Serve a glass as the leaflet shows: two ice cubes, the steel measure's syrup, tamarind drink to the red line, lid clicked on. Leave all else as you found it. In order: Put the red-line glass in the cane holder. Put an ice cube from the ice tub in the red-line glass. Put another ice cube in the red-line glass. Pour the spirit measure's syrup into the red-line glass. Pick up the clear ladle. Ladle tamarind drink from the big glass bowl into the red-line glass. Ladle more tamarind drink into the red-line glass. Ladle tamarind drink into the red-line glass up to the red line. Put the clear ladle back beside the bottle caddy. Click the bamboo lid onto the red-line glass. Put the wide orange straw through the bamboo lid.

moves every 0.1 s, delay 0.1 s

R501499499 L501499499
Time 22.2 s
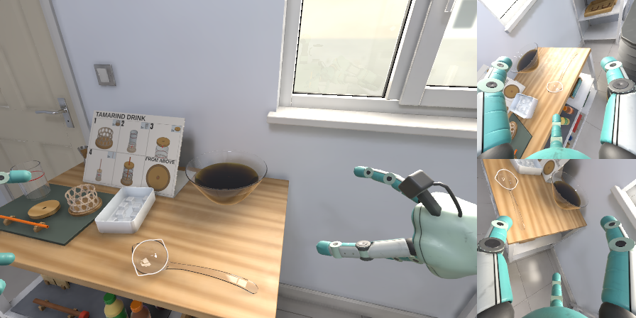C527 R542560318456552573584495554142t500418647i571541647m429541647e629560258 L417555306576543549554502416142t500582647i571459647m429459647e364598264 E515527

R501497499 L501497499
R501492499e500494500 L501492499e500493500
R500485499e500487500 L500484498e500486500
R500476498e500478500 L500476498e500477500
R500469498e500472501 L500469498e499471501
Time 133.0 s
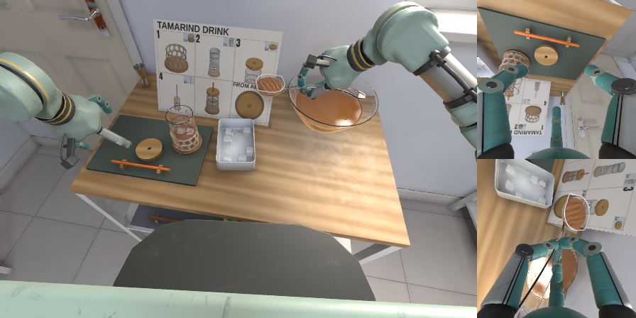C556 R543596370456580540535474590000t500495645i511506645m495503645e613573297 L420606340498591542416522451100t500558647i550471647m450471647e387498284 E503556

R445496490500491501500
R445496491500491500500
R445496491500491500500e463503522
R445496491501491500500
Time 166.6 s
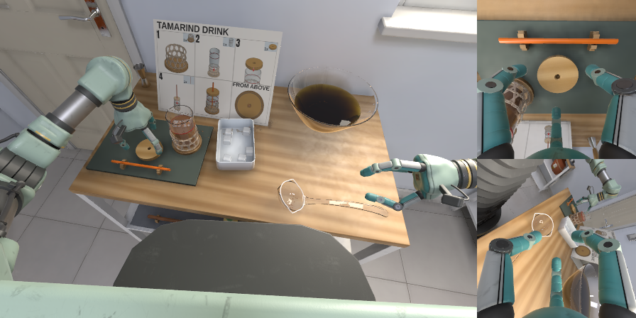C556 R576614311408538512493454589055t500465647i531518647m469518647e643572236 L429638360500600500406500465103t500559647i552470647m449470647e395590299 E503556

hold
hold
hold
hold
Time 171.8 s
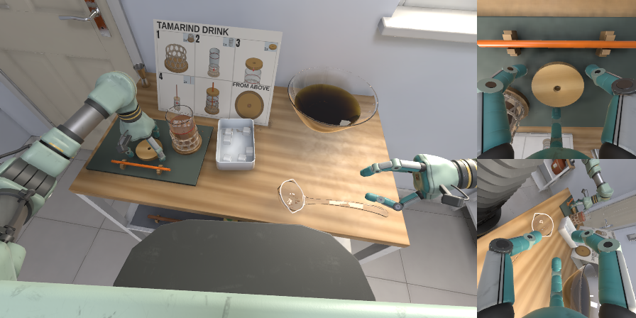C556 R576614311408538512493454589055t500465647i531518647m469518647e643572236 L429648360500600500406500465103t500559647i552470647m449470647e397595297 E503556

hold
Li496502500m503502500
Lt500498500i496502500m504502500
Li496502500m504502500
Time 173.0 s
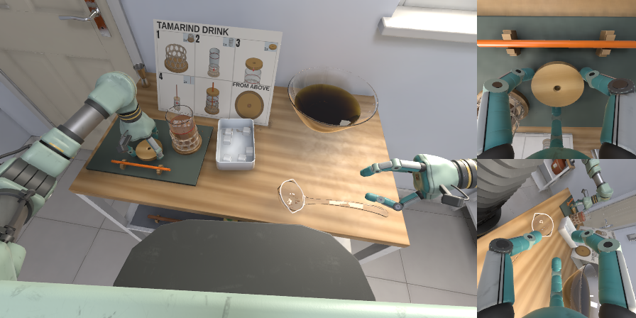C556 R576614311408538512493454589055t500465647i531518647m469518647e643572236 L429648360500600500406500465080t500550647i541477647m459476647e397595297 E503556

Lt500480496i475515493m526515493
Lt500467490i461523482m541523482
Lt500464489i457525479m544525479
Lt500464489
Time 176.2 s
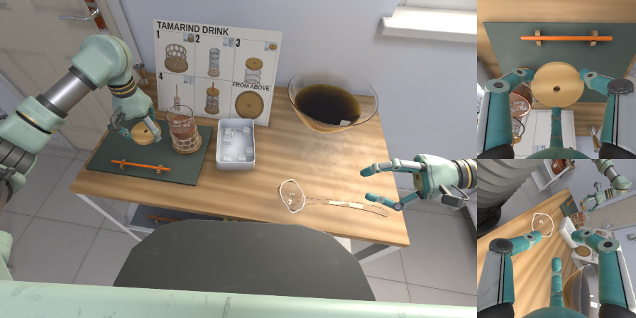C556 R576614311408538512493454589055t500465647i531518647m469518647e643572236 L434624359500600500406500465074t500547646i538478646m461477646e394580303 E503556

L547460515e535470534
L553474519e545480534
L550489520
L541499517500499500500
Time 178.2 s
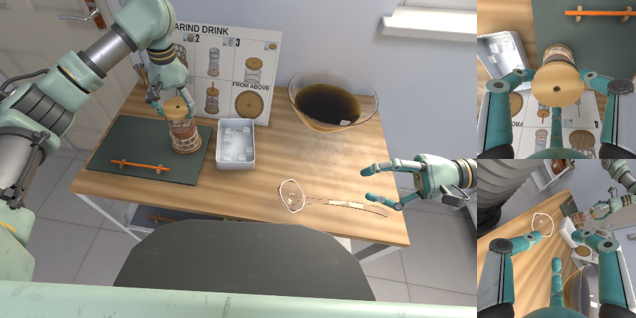C556 R576613311408538512493454589055t500465647i531518647m469518647e643572236 L459611368500600500406500465074t500547646i538478646m461477646e413570318 E503556

hold
hold
hold
hold
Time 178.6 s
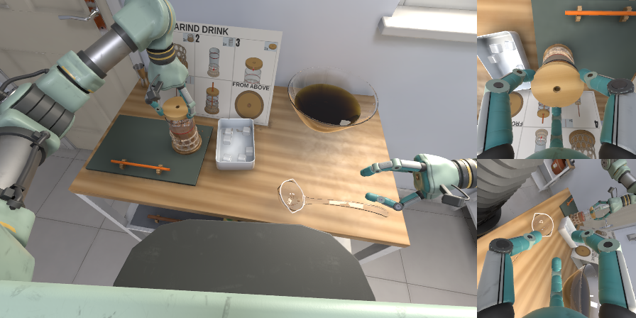C556 R576613311408538512493454589055t500465647i531518647m469518647e643572236 L459611368500600500406500465074t500547646i538478646m461477646e413570318 E503556

Lm543524479
hold
hold
hold
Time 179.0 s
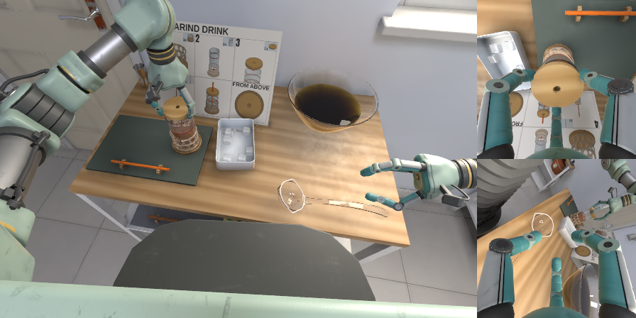C556 R576613311408538512493454589055t500465647i531518647m469518647e643572236 L459611368500600500406500465074t500546646i538478646m461477646e413570318 E503556

hold
hold
hold
hold
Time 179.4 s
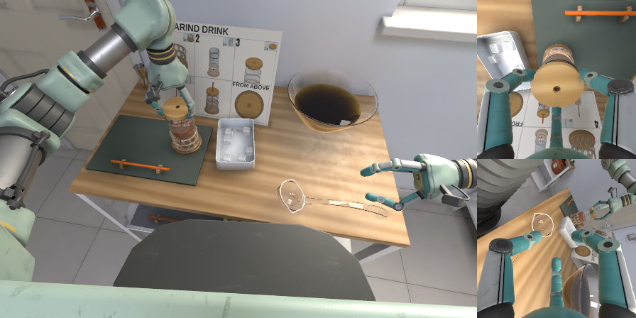C556 R576613311408538512493454589055t500465647i531518647m469518647e643572236 L459611368500600500406500465074t500546646i538477646m461477646e413570318 E503556

hold
hold
hold
hold
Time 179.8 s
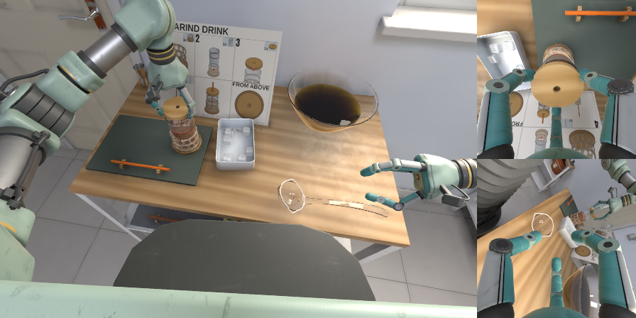C556 R576613311408538512493454589055t500465647i531518647m469518647e643572236 L459611368500600500406500465074t500546646i538477646m461477646e413570318 E503556

hold
hold
hold
hold
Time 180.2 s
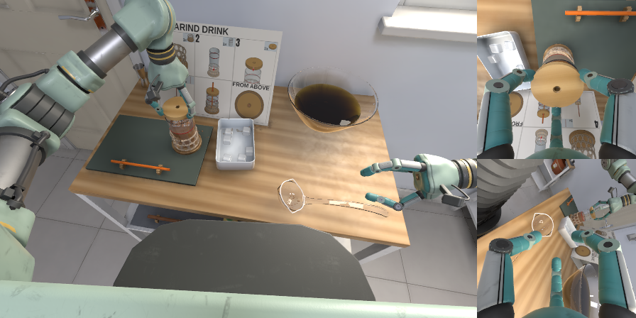C556 R576613311408538512493454589055t500465647i531518647m469518647e643572236 L459611368500600500406500465074t500546646i538477646m461477646e413570318 E503556

hold
hold
hold
hold
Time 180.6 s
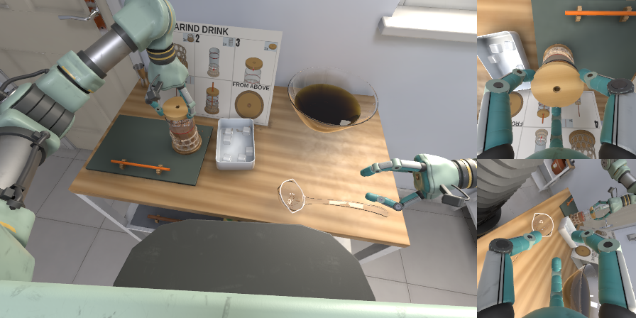C556 R576613311408538512493454589055t500465647i531518647m469518647e643572236 L459611368500600500406500465074t500546646i538477646m461477646e413570318 E503556

hold
hold
hold
hold
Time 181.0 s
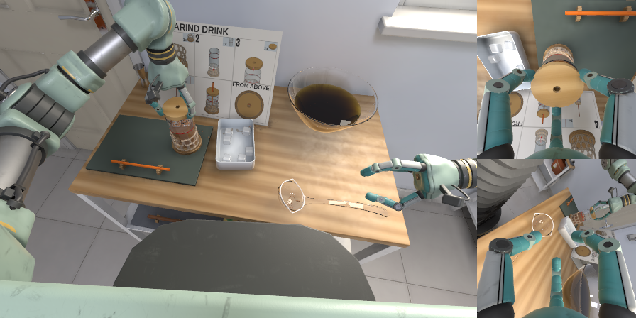C556 R576613311408538512493454589055t500465647i531518647m469518647e643572236 L459611368500600500406500465074t500546646i538477646m461477646e413570318 E503556

hold
hold
hold
hold
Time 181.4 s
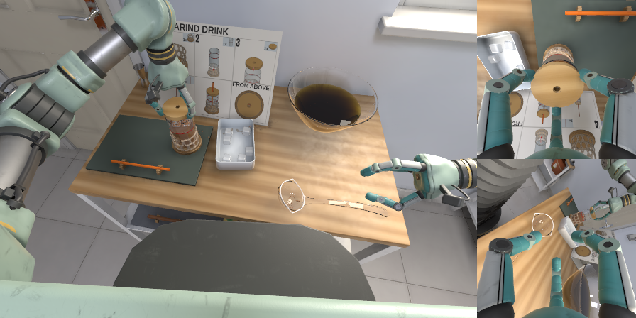C556 R576613311408538512493454589055t500465647i531518647m469518647e643572236 L459611368500600500406500465074t500546646i538477646m461477646e413570318 E503556

hold
hold
hold
hold
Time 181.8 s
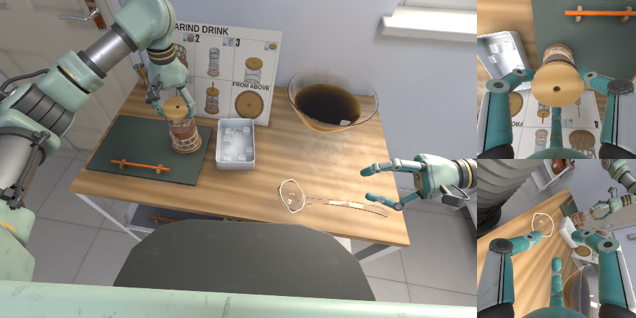C556 R576613311408538512493454589055t500465647i531518647m469518647e643572236 L459611368500600500406500465074t500546646i538477646m461477646e413570318 E503556

hold
hold
hold
hold
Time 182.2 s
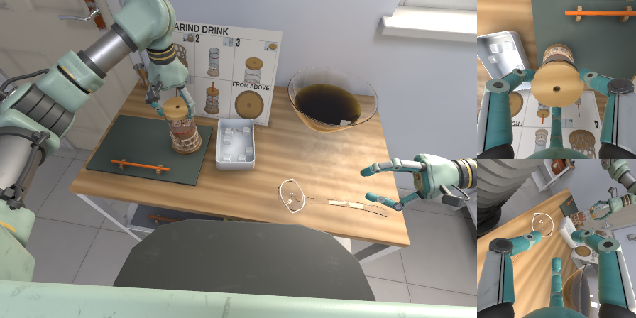C556 R576613311408538512493454589055t500465647i531518647m469518647e643572236 L459611368500600500406500465074t500546646i538477646m461477646e413570318 E503556

hold
hold
hold
hold
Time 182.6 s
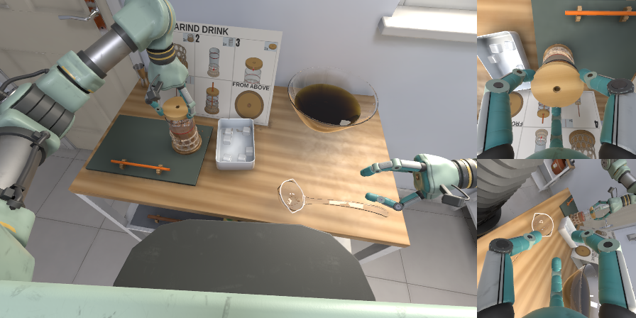C556 R576613311408538512493454589055t500465647i531518647m469518647e643572236 L459611368500600500406500465074t500546646i538477646m461477646e413570318 E503556

L499500499
L499502499
L499506499
L498510499
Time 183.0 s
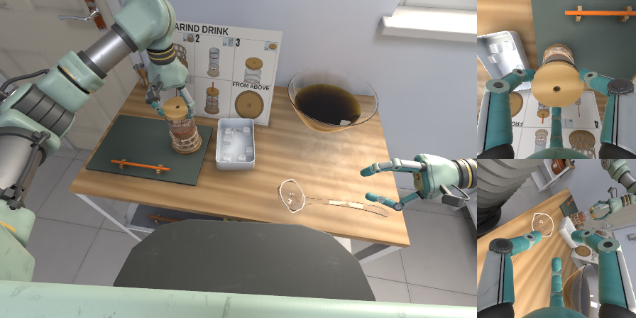C556 R576613311408538512493454589055t500465647i531518647m469518647e643572236 L459611368500600500406500465074t500546646i538477646m461477646e413570318 E503556

L498512499
L498513499
L499512499
L499511499
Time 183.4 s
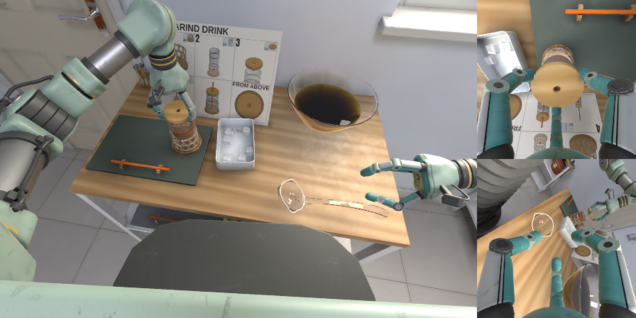C556 R576613311408538512493454589055t500465647i531518647m469518647e643572236 L458615368500600500406500465074t500547646i538478646m461477646e413573317 E503556

L500511499
L500512499
L500511499
hold
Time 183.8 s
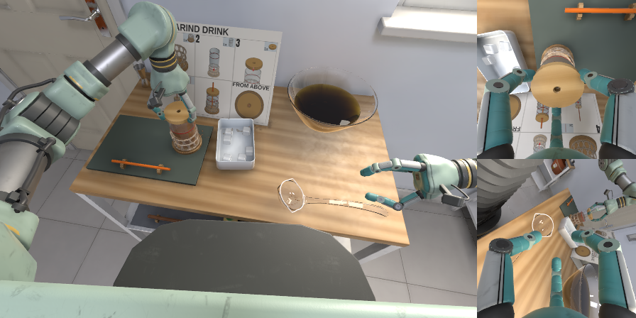C556 R576613311408538513493454588055t500465647i531518647m469518647e643572237 L458616369500600501406500465074t500547646i538478646m461478646e413574318 E503556

hold
R499499500
hold
hold
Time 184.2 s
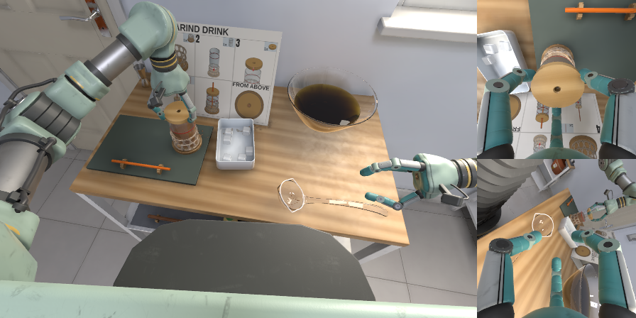C556 R576614311408538513493454589055t500465647i531518647m469518647e643572238 L458616369500600500406500465074t500547646i538478646m461478646e414574318 E503556

L499509498
L499507498
L499503498
L500500498
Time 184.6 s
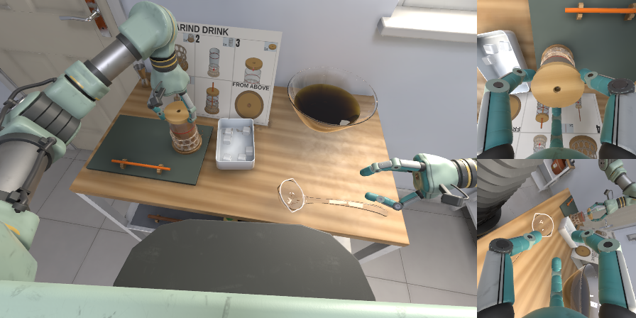C556 R576614311408538513493454589055t500465647i531518647m469518647e643572238 L458616369500600500406500465074t500547646i538478646m461478646e413574318 E503556

L500498498
L500497498
L499497498
hold
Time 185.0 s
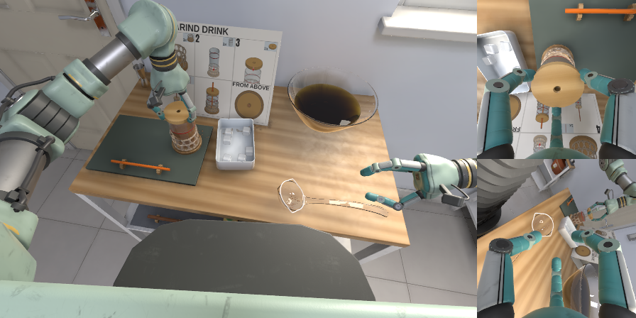C556 R576613311408538512493454589055t500465647i531518647m469518647e643572237 L458616369500600500406500465074t500547646i538478646m461478646e413573318 E503556

hold
hold
hold
hold
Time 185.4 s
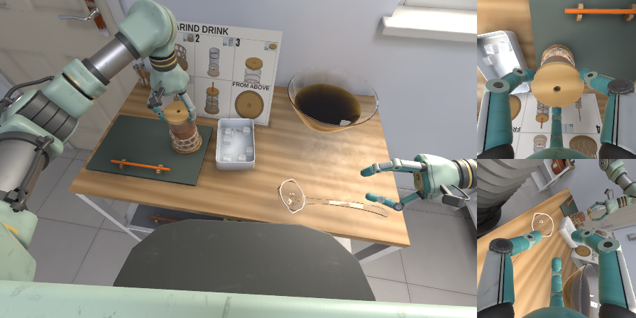C556 R576613311408538512493454589055t500465647i531518647m469518647e643572236 L458616368500600500406500465074t500547646i538478646m461478646e413573317 E503556

hold
hold
hold
hold
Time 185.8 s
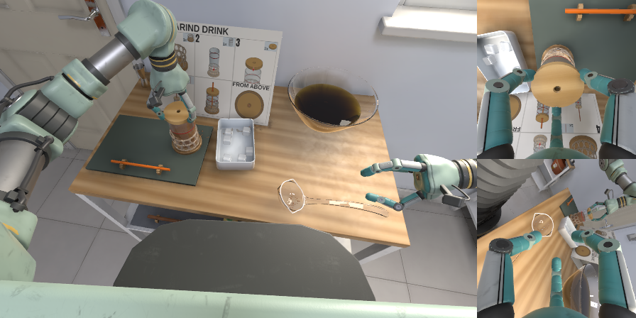C556 R576613310408538512493454589055t500465647i531518647m469518647e643572236 L458616368500600500406500465074t500547646i538478646m461478646e413573317 E503556

hold
hold
hold
hold
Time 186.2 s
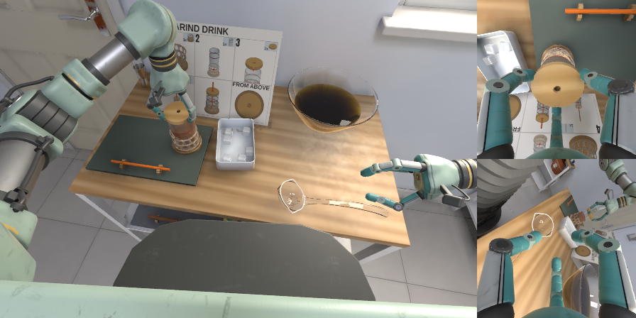C556 R576613310408538512493454589055t500465647i531518647m469518647e643572236 L458616368500600500406500465074t500547646i538478646m461478646e413573317 E503556

hold
hold
hold
hold
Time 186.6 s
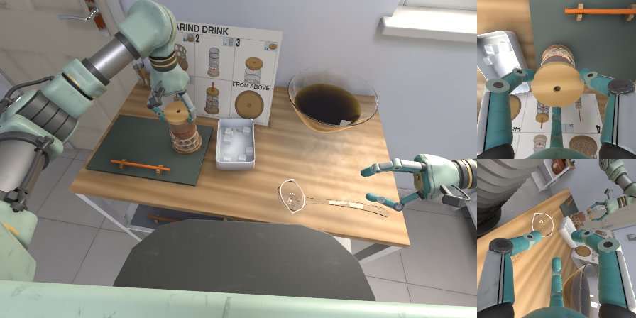C556 R576613310408538512493454589055t500465647i531518647m469518647e643572236 L458616368500600500406500465074t500547646i538478646m461478646e413573317 E503556

hold
hold
hold
hold
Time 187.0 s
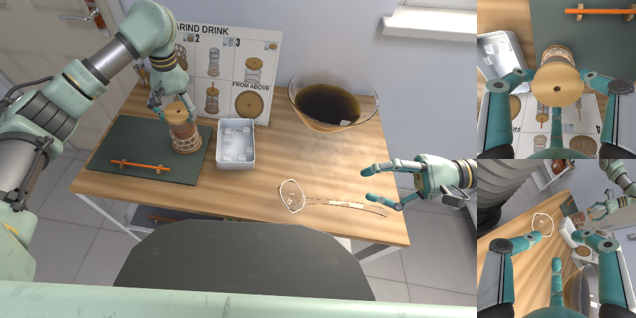C556 R576613310408538512493454589055t500465647i531518647m469518647e643572236 L458616368500600500406500465074t500547646i538478646m461478646e413573317 E503556

Lt500480496i475515492m526515492
Lt500498500i497502500m503502500
Lt500501500i501499500m499499500
Lt500502500i502499500m498499500
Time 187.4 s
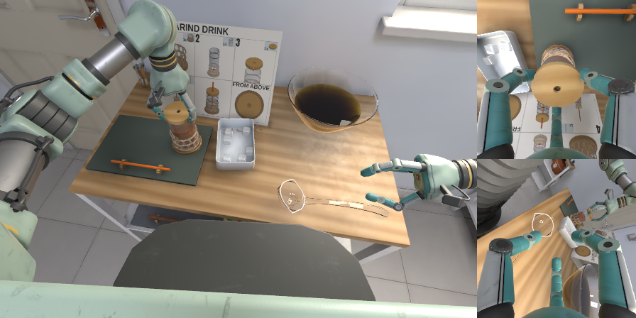C556 R576613310408538512493454589055t500465647i531518647m469518647e643572236 L459615368500600500406500465076t500548646i539478646m460477646e413573317 E503556

L499498499t500503500i503499500m498498500
Lt500506500i507496500m494496500
Lt500509500i509495500m492495500
Lt500505500m494496500
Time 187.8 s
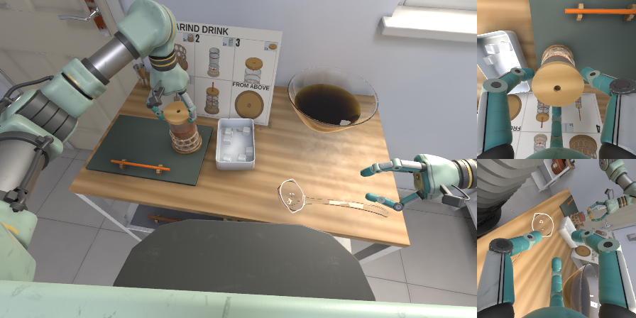C556 R576613311408538512493454589055t500465647i531518647m469518647e643572236 L459615368500600500406500465084t500552646i542476646m457475646e413573317 E503556

Lm497498500
hold
L499497499e504502501
L499493498e503500501
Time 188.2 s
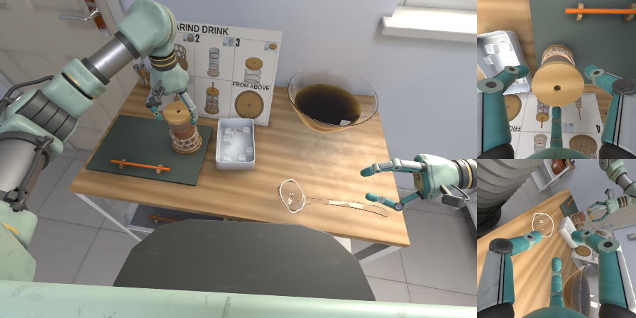C556 R576614311408538512493454589055t500465647i531518647m469518647e643572236 L458615368500600500406500465098t500557646i549472646m451472646e413573317 E503556

L498486497501500500500t500491500i493504500m507504500
L494477494502500500500t500487500i489506500m511506500
L485472487506500499500t500488500i489506500m511506500
L473475475510500498500t500489500i489506500m510506500
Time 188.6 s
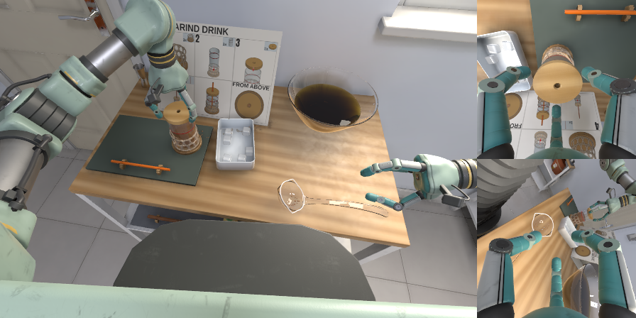C556 R576614311408538512493454589055t500465647i531518647m469518647e643572236 L458612368500600501406500465085t500550646i544475646m456475646e412571317 E503556

L461487463515500497500t500489500i490506500m510506500
L454503454517499496500t500489500i490506500m510506500e437525449
L453519450518499496500t500488500i490506500m510506500e439537438
L456533449517500497500t500488500i490506500m510506500e447545430
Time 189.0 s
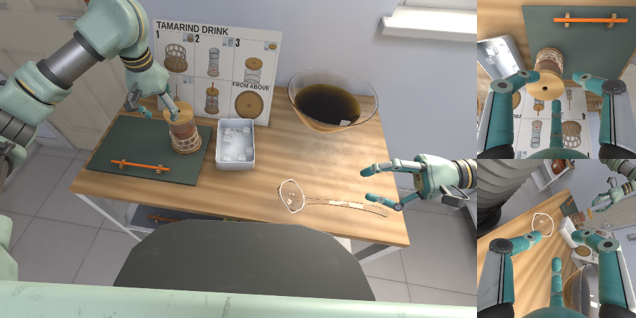C556 R576614310408538512493454589055t500465647i531518647m469518647e643572236 L448607359503599514407507465057t500536646i532482646m468481647e396572308 E503556

L462544451517500498500t500488500i490506500m510506500
L468552453516501498500t500497499i496502499m504502499
L473554458515501498500t500488495i483509493m517510493
L478553465513501498500t500499500i497501500m502502500
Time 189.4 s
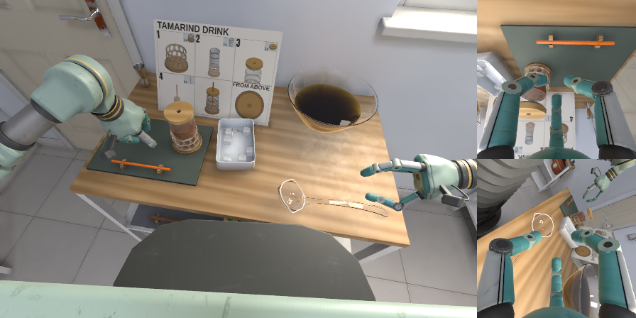C556 R577614311408538513493454589055t500465647i531518647m469518647e643572237 L437619345506594532407517467032t500523646i521488646m479488647e380586286 E503556

L483546475510501499500t500488496i486508493m514508493
L490534486t500504503i504498503m496498503
L495522494504500500500t500496499i494504498m507504498
Lt500506503i507496504m493496504
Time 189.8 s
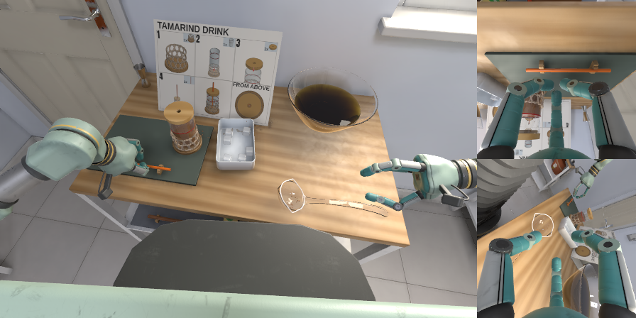C556 R577614311408538513493454589055t500465647i531518647m469518647e643572237 L431635337508590543407522471010t500515644i511494642m489494642e374594266 E503556

Li505497503
L499500499
hold
hold
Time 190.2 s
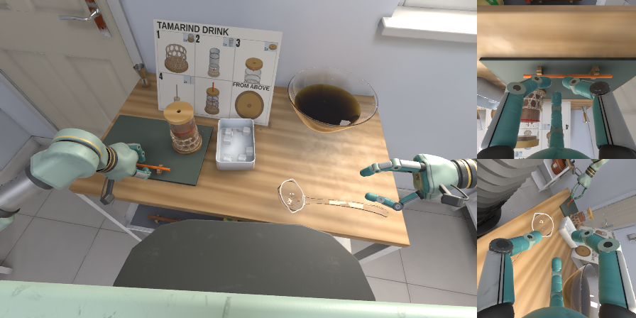C556 R577614311408538512493454589055t500465647i531518647m469518647e643572237 L430638336508589545407523471023t500520646i517490646m484491646e374596263 E503556

hold
hold
hold
hold
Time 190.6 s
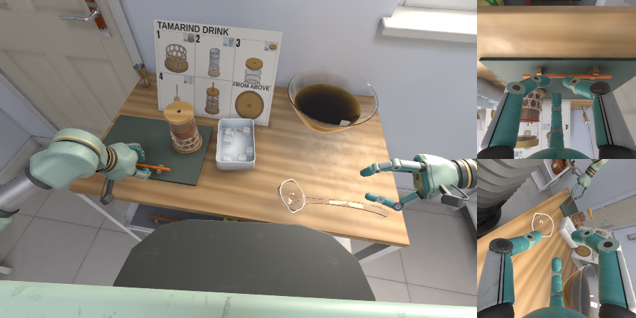C556 R577614311408538512493454589055t500465647i531518647m469518647e643572237 L430638336508589545407523471024t500521647i517490647m483490646e374595263 E503556

hold
hold
hold
hold
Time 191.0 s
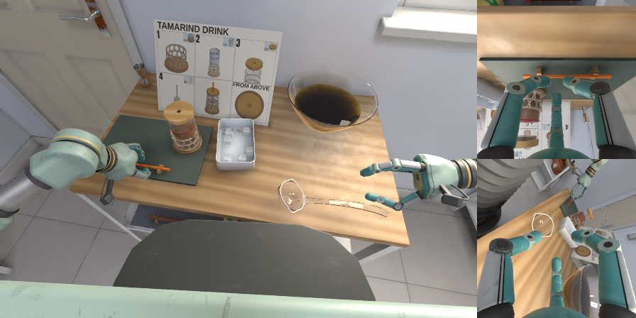C556 R577614311408538512493454589055t500465647i531518647m469518647e643572237 L430638336508589545407523471024t500521647i517490647m483490646e374595263 E503556

hold
hold
hold
hold
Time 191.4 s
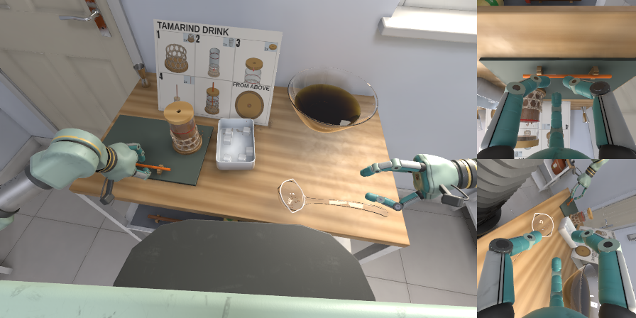C556 R577614311408538512493454589055t500465647i531518647m469518647e643572237 L430638336508589545407523471024t500521647i517490647m483490646e374595263 E503556

hold
hold
hold
hold
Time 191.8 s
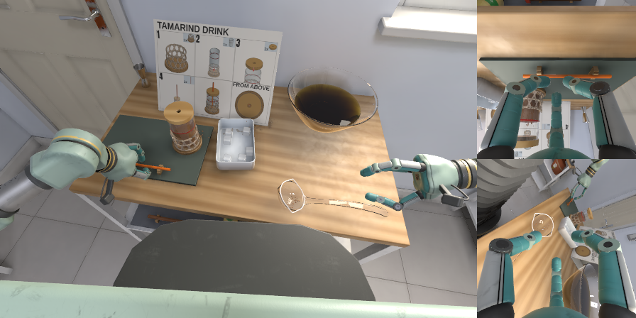C556 R577614311408538512493454589055t500465647i531518647m469518647e643572237 L430638336508589545407523471024t500521647i517490647m483490646e374595263 E503556

hold
hold
hold
hold
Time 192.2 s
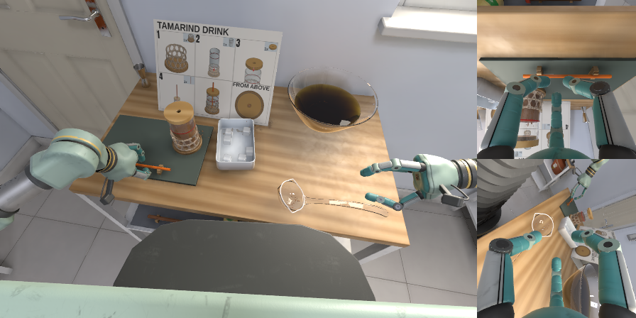C556 R577614311408538512493454589055t500465647i531518647m469518647e643572237 L430638336508589545407523471024t500521647i517490647m483490646e374595263 E503556

hold
hold
hold
hold
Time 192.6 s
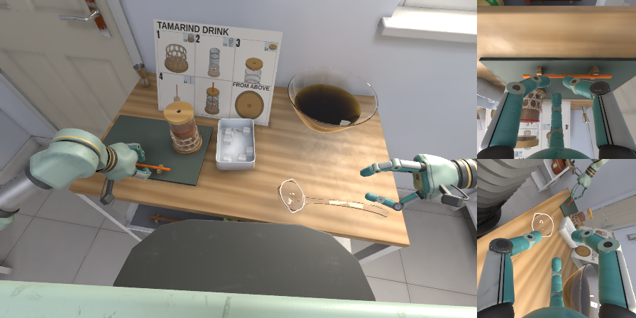C556 R577614311408538512493454589055t500465647i531518647m469518647e643572237 L430638336508589545407523471024t500521647i517490647m483490646e374595263 E503556

hold
hold
hold
hold
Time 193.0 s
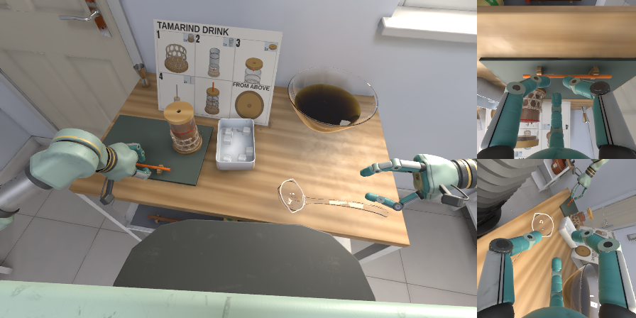C556 R577614311408538512493454589055t500465647i531518647m469518647e643572237 L430638336508589545407523471024t500521647i517490647m483490646e374595263 E503556

hold
hold
hold
hold
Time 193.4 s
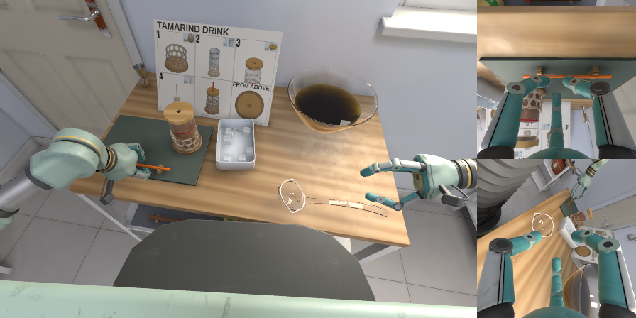C556 R577614311408538512493454589055t500465647i531518647m469518647e643572237 L430638336508589545407523471024t500521647i517490647m483490646e374595263 E503556

hold
hold
hold
hold
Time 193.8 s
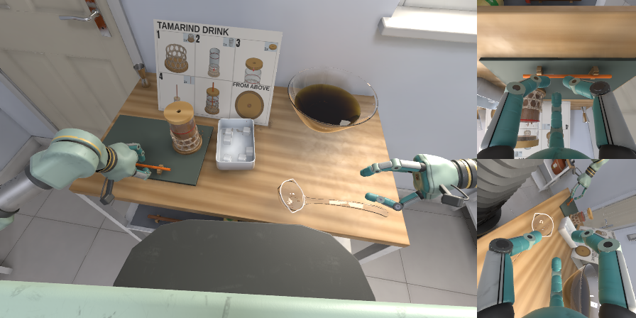C556 R577614311408538512493454589055t500465647i531518647m469518647e643572237 L430638336508589545407523471024t500521647i517490647m483490646e374595263 E503556

hold
hold
hold
hold
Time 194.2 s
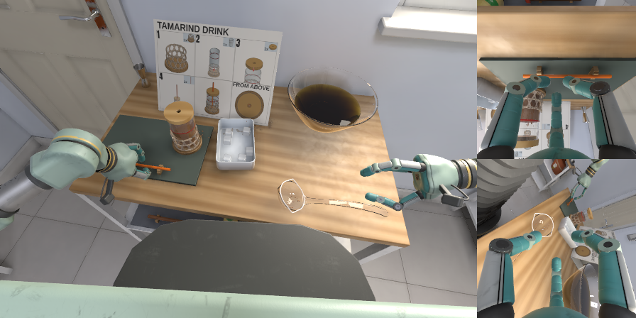C556 R577614311408538512493454589055t500465647i531518647m469518647e643572237 L430638336508589545407523471024t500521647i517490647m483490646e374595263 E503556

hold
hold
hold
hold
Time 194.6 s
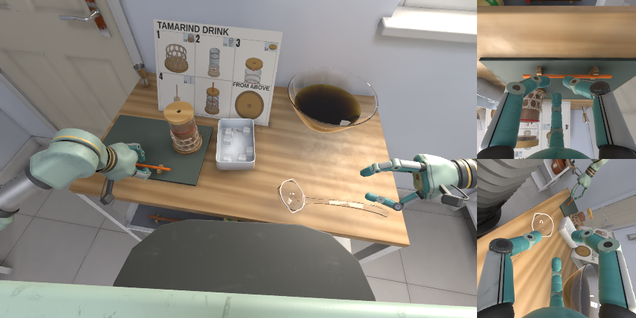C556 R577614311408538512493454589055t500465647i531518647m469518647e643572237 L430638336508589545407523471024t500521647i517490647m483490646e374595263 E503556

hold
hold
hold
hold
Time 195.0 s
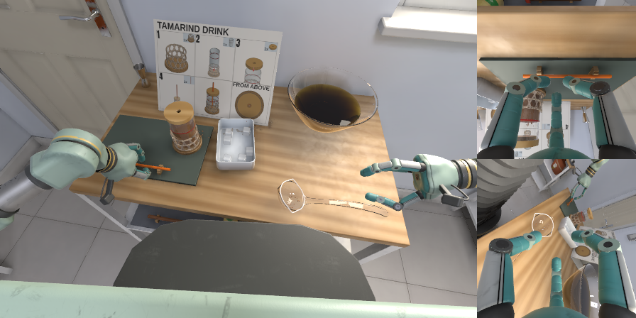C556 R577614311408538512493454589055t500465647i531518647m469518647e643572237 L430638336508589545407523471024t500521647i517490647m483490646e374595263 E503556

hold
hold
hold
hold
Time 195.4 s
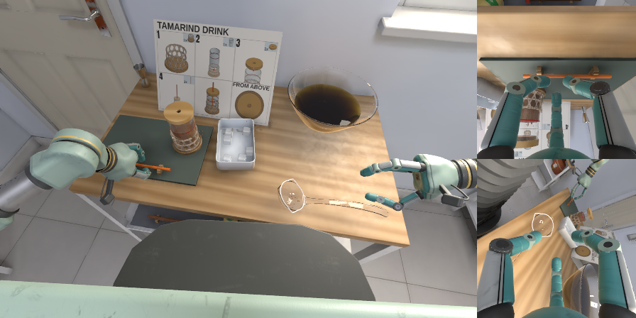C556 R577614311408538512493454589055t500465647i531518647m469518647e643572237 L430638336508589545407523471024t500521647i517490647m483490646e374595263 E503556

hold
hold
hold
hold
